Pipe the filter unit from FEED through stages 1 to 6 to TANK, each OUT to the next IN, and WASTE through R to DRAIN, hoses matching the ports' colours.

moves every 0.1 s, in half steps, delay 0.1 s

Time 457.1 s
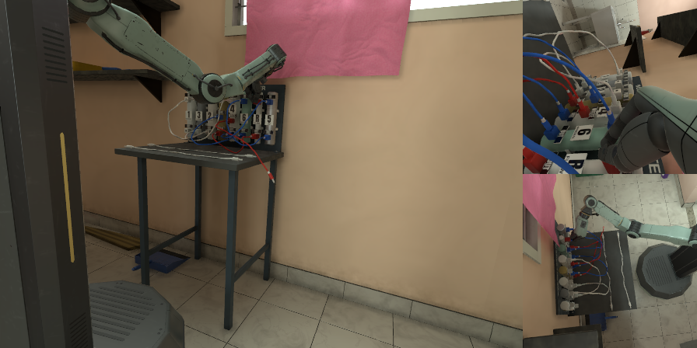C511 R490480595513575564410482540000t519545649i523561650m508553585r486549575e454480502

Rt500505499i500499500
Rm500500499
Rt500502499i500502500m500499500
Rt500495500i499508501m500500502r500500502
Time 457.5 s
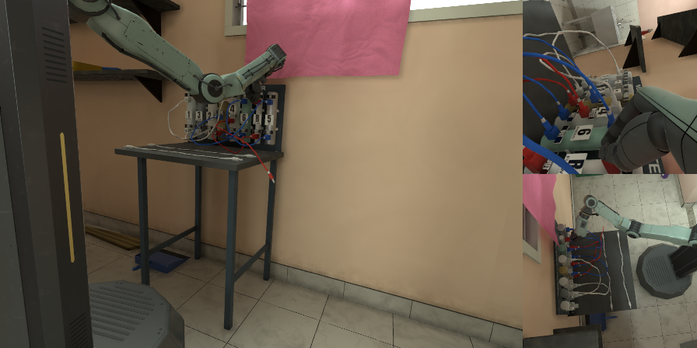C511 R490480595513575564410482540000t519547649i522562650m508552585r486549576e454480502

Rt500490500i499513500m500500505r500500504
Ri498512500
Ri499507500
hold
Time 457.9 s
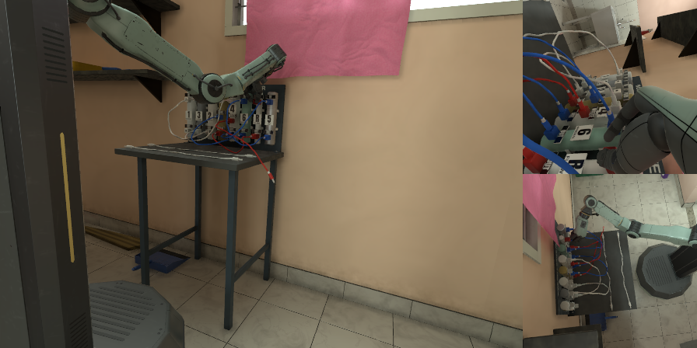C511 R490480595513575564410482540007t519537649i521575650m508552590r486549579e454480502

Ri500501500
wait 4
R499500498
R496502493
R492502486
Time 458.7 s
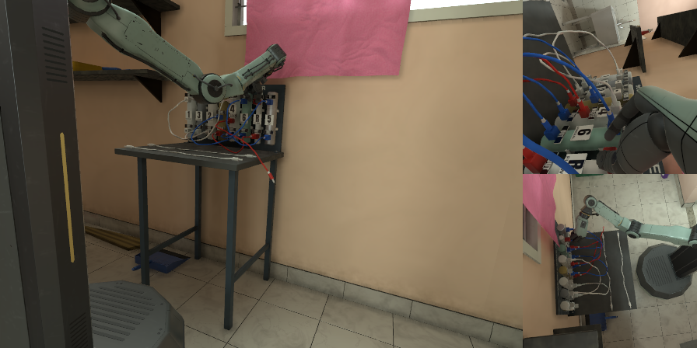C511 R490480594513575564410482540008t519537649i521576650m508553590r486549580e454480501

R490504483
R490502483
R494502490
hold
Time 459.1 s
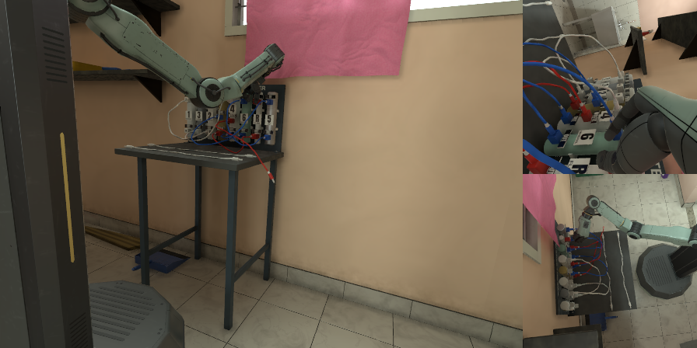C511 R488481591514575564410482540008t519537649i521576650m508553590r486549580e453484499

R500500500
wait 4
R499498498
hold
hold
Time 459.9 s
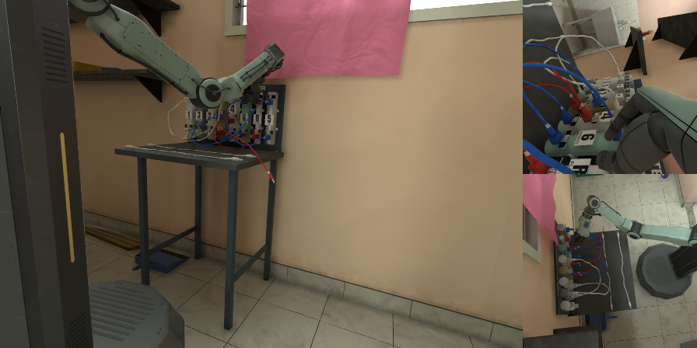C511 R488481591513575564410482540008t519537649i521576650m508553590r486549580e453484499

hold
Rt500503500i500497500
R498500501t500505500i500495500
Rt500505500i500495500
Rt500505500i501495500
